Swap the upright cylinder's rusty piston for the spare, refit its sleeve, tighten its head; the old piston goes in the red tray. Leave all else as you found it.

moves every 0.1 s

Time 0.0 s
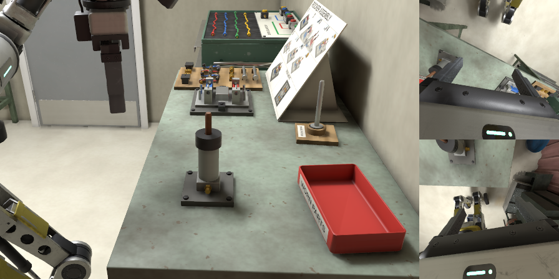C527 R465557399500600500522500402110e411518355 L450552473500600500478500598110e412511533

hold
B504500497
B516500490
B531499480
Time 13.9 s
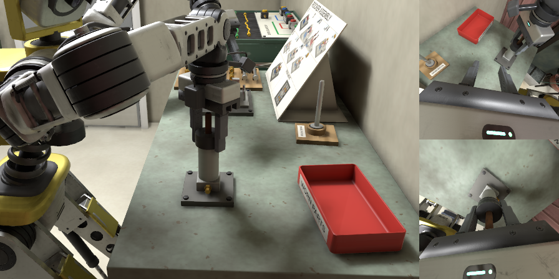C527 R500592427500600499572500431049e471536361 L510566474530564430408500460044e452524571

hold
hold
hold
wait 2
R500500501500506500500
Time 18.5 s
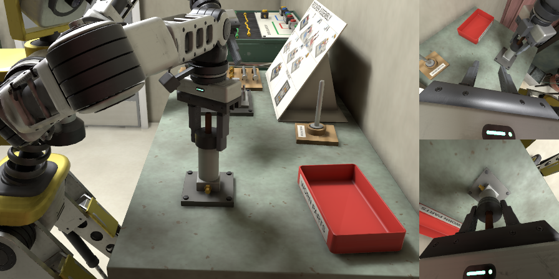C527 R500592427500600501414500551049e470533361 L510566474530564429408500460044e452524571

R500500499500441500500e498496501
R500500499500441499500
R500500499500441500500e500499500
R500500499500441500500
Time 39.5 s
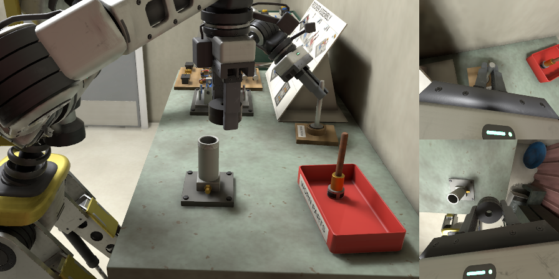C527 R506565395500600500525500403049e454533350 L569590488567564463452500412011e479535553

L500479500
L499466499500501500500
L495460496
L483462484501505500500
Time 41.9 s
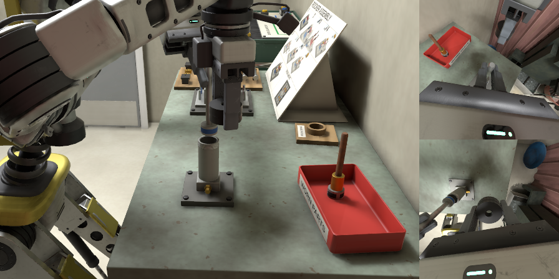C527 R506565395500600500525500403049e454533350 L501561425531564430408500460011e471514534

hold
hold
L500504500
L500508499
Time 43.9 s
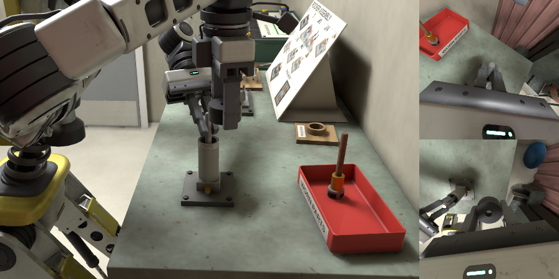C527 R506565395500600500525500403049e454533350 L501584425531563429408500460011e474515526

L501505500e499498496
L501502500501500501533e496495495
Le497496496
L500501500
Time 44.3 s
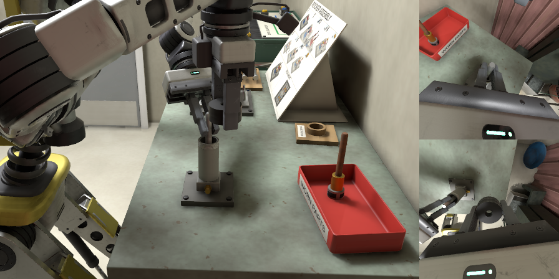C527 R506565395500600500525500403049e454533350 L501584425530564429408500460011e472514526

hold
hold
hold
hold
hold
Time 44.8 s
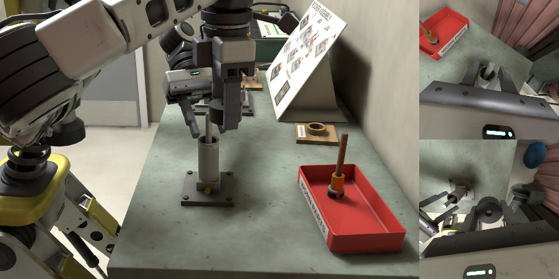C527 R506565395500600500525500403049e454533350 L501585425530564429408500460044e472514525

L500498501
L498489506
L496478512e488491518
L496465517500499499500e492499533
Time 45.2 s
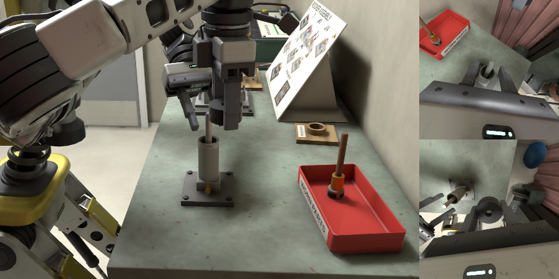C527 R506565395500600500525500403049e454533350 L500582426530564430408500460044e469511528

L502462520500499500500e497508538
R500500500 L521475513501498501500
L542492504501496501500
L554504498501495500500
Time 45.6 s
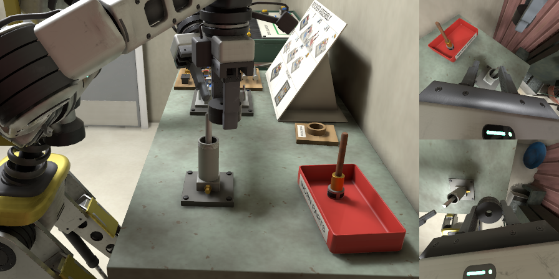C527 R506565395500600500525500403049e454533350 L508569433533565431410500457044e472517538

L555509496500495500500
L554512496500494500500
L553514497500494500500
L552518496500495499500
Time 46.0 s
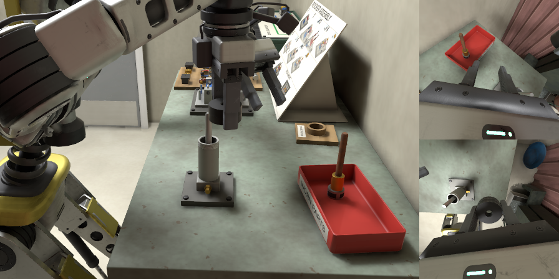C527 R506565395500600500525500403049e454533350 L531574431537565434413499450044e482527532

L550522497500495499500
L546528497500495500500
L540530497500495500500
L528525498
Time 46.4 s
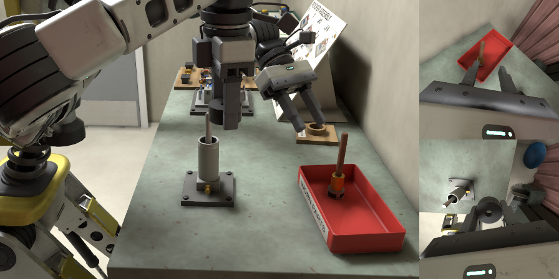C527 R506565395500600500525500403049e454533350 L549583430541566436416499445044e490539525

L517516499500498499500
L509509499
L504505499
L502502500
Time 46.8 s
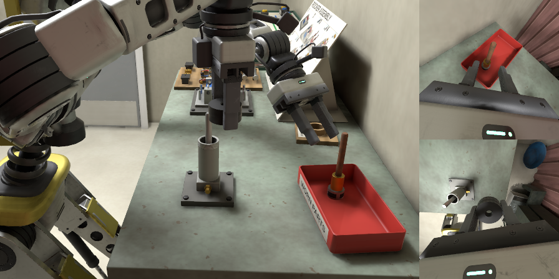C527 R506565395500600500525500403049e454533350 L555590429543565438418500443044e491544522

hold
hold
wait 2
L503508496
L506516491
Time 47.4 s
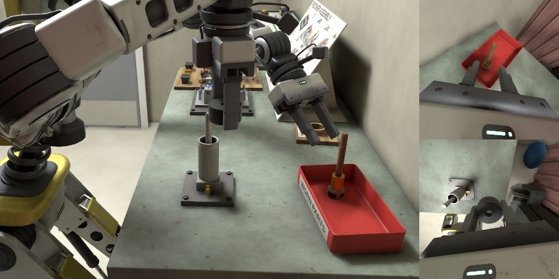C527 R506565395500600500525500403049e454533350 L556591429543565438418500443044e492545521

L508523488499500499500
L509525486
L510523486
L509519487
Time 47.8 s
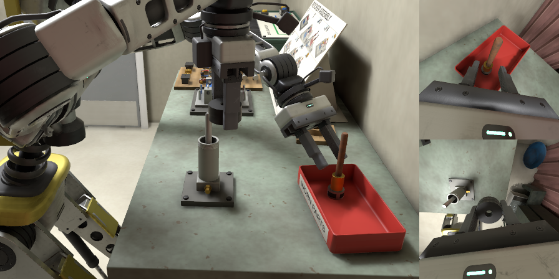C527 R506565395500600500525500403049e454533350 L559600424544564437418500443044e494553515

L507513490
L505508493
L503503497
hold
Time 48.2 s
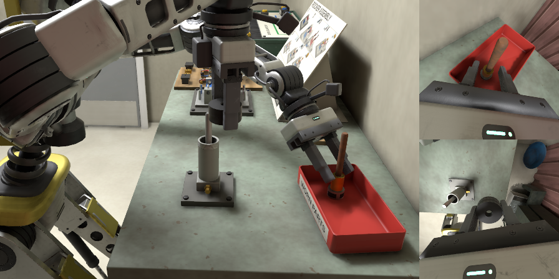C527 R506565395500600500525500403049e454533350 L562605420544564437418500443044e494557510

hold
L500500500500500500460
L500500500500500500460
L500500500500500500468
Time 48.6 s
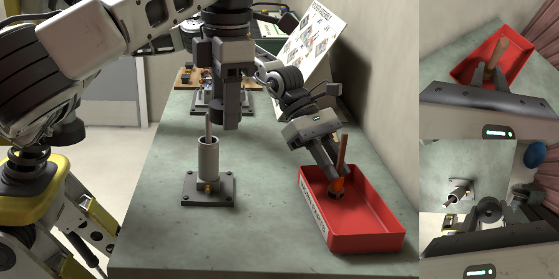C527 R506565395500600500525500403049e454533350 L562605420544564437418500443022e494557510

hold
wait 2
L500491500
L500480500
L500467500
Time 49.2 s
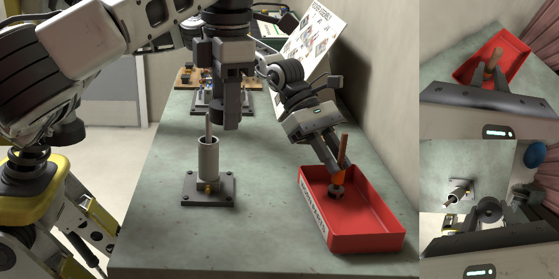C527 R506565395500600500525500403049e454533350 L562600420544564437418500443022e494555510

L500460500
L501456500
L500455500
L500455500
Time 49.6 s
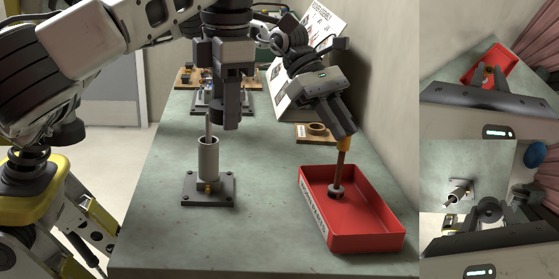C527 R506565395500600500525500403049e454533350 L562581420544564437418500443022e492548510

L497455500
L484461501500502500500e492474506
L468468501500503500500
L455480503500505500500
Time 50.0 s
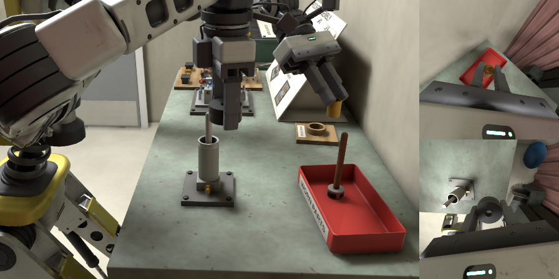C527 R506565395500600500525500403049e454533350 L553566420542564436416500445022e489537513

L447489504500506500500
L444494504500506500500
L443494504500506500500
L443494503500507500500
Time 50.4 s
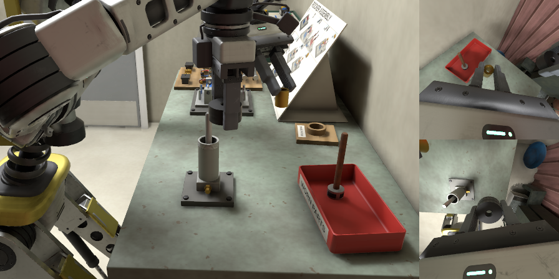C527 R506565395500600500525500403049e454533350 L530562422537564432412501453022e483526525

L444494503500507501500
L449497503500505501500
L455500503500504500500
L467503502500503500500
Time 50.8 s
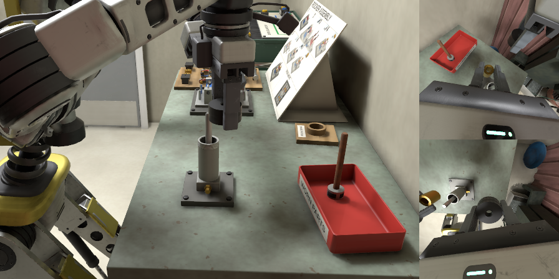C527 R506565395500600500525500403049e454533350 L509562424532564430409501459022e476518532

L480505501e491491502
L490505500e494494500
L494503500e497496500
Le499499500
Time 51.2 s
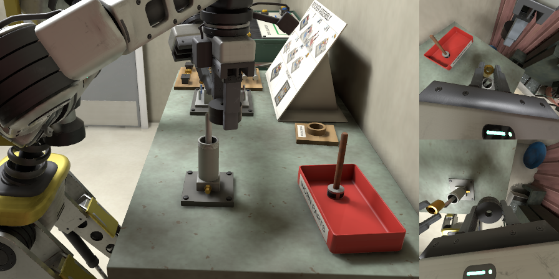C527 R506565395500600500525500403049e454533350 L505563424531564430408500460022e473516532

hold
hold
L500500500
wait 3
L495503502
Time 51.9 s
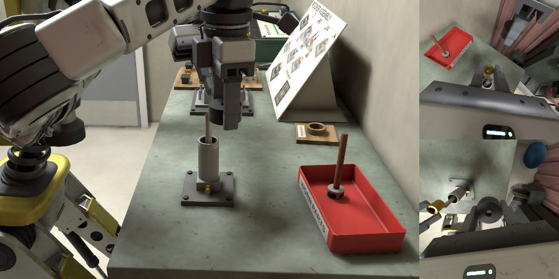C527 R506565395500600500525500403049e454533350 L505564424531564430408500460022e473516532

L490506504
L489505504
L492504503
L496503502
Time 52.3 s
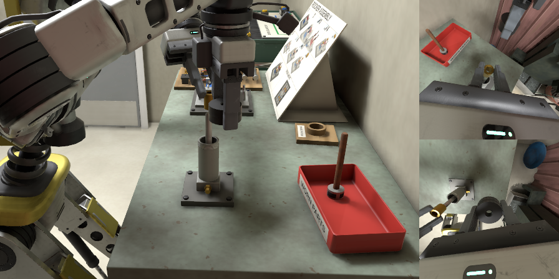C527 R506565395500600500525500403049e454533350 L501566425531564430408500460022e471514533

L498502501
L499503500
L499506500
L500508500
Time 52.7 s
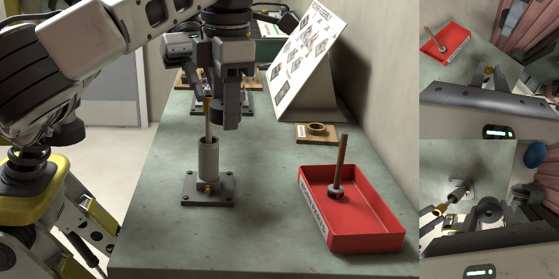C527 R506565395500600500525500403049e454533350 L500568426531564430408500460022e470513533

L500510500
L500513500
L500517500
L500522500e496494488
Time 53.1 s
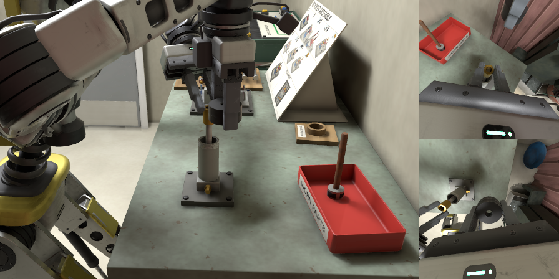C527 R506565395500600500525500403049e454533350 L501574426531564430408500460022e470513531

L500527501
L499526501e504501489
L499522500e515513498
L500516500
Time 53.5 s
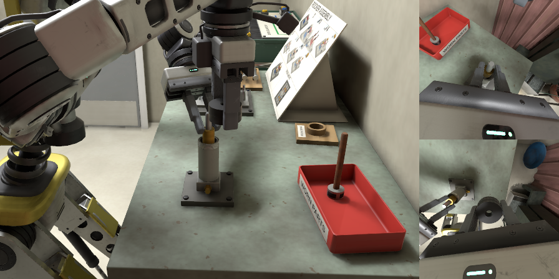C527 R506565395500600500525500403049e454533350 L500584426531564430408500460022e472513527

L500510500
L500504500
hold
hold
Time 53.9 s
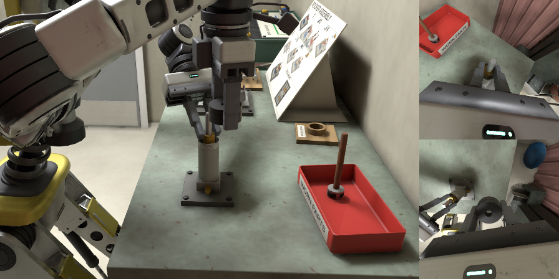C527 R506565395500600500525500403049e454533350 L500586426531564430408500460022e475516527

L500500500500500500522
hold
L500500500
hold
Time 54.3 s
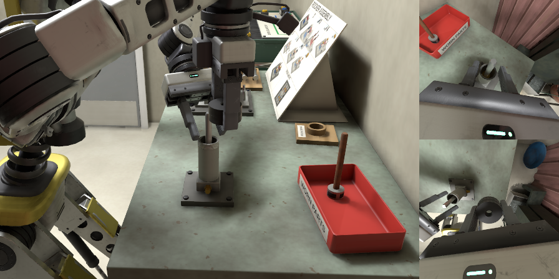C527 R506565395500600500525500403049e454533350 L500586426531564430408500460044e475516527

L499499501
L496492509
R499500502 L494485519
R497500511500496500500 L496479531e477486531
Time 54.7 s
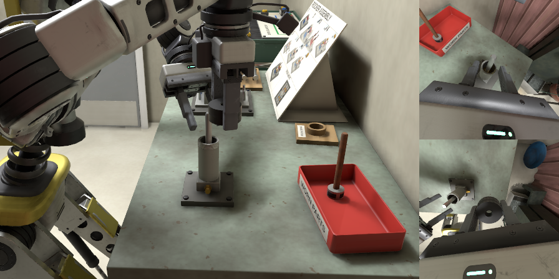C527 R506565395500600500525500403049e454533350 L499583429531564430409500460044e471514531

R495501521500492500500 L500478540e482500547
R493502533500487500500 L507480546
R492503542500484500500 L512484548
R491503546500482500500 L515485548
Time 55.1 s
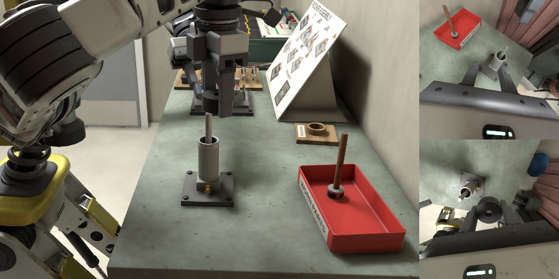C527 R503566411500600500544500410049e458529355 L502573451531564430409500459044e466519553

R490504545501482500500 L515486548
R491507539501484500500e516494518 L515486547
R493509530501488500500 L514487544
R496511518500493500500 L511489533
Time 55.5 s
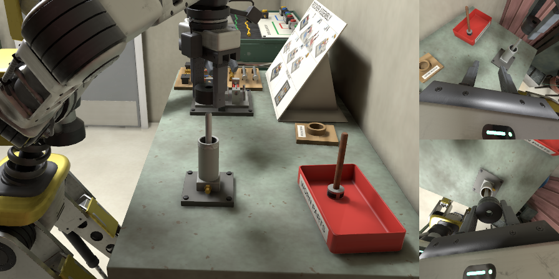C527 R500569425500600500561500421049e465526363 L508568468531564430408500460044e460532572

R499511508500497500500 L507493522500501500500
R500509502 L504497511
R500505500
hold
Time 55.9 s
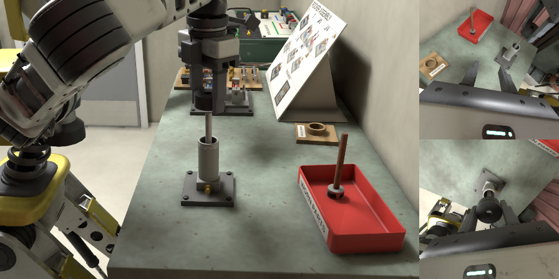C527 R499572427500600500563500422049e466526363 L510566474530564429408500461044e458536576

R500500500
hold
hold
R500506500
R500512500
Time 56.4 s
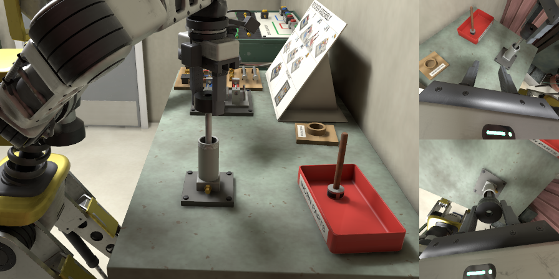C527 R499574427500600500563500422049e466527363 L510566474530564429408500461044e458536576

R500514499
R500512499
R500512500
R500514500
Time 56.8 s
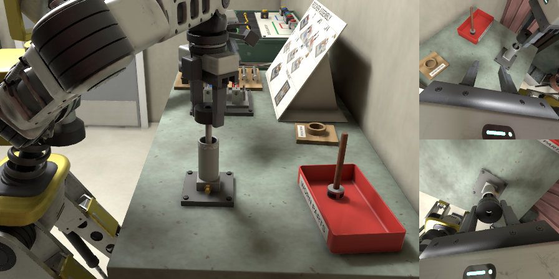C527 R499580427500600500563500422049e467528362 L510566474530564429408500461044e458536576

R500520500
R500525500e506511497
R500522500
R500515500
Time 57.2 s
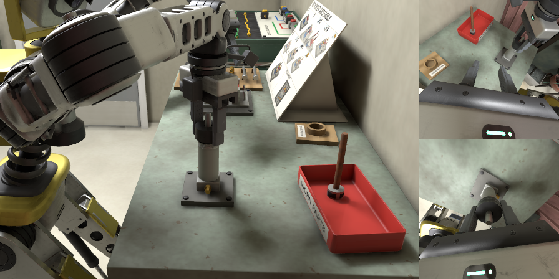C527 R499589427500600500563500422049e469532361 L510566474530564429408500461044e458536576

R500510500
R500508500
R500505500
hold
hold
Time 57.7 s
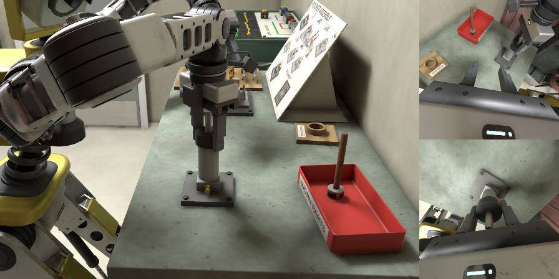C527 R499591427500600500563500422049e469533361 L510566474530564429408500461044e458536576

R500502500500511500500
R500502500500525500500
R500502500500540500500
R500502499500551500500e496493502
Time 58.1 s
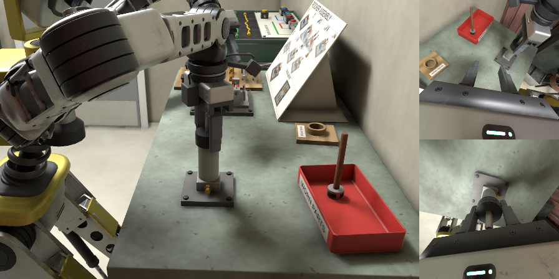C527 R499591427500600500534500406049e468530362 L510566474530564429408500461044e458536576

R500502499500556500500
R500502499500558500500
R500502499500558500500e495489504
R500502499500558500500
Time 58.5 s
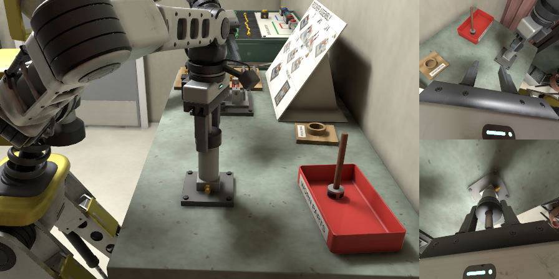C527 R499591427500600500455500411049e466526364 L510566474530564429408500460044e458536576

R500502499500558500500
R500502498500558500500e497495502 L500500500
R500502498500558500500e499499500
R500502498500558500500e500502499
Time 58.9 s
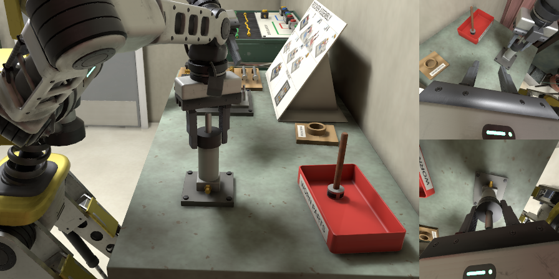C527 R499591427500600500403500474049e465523365 L510566474530564429408500460044e458536576

R500502498500558500500e499501499
R499502498500558500500e500502498
R499502498500558500500e499499499
R499502498500558500500e500500499
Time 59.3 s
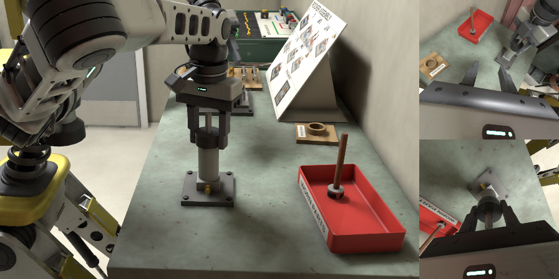C527 R500592427500600500416500554049e465523365 L510566474530564429408500460044e458536576

R499502498500558500500e501502499
R499502498500558500500e500501499
R498502498500558500500e499500500
R498502498500558500500e499500500
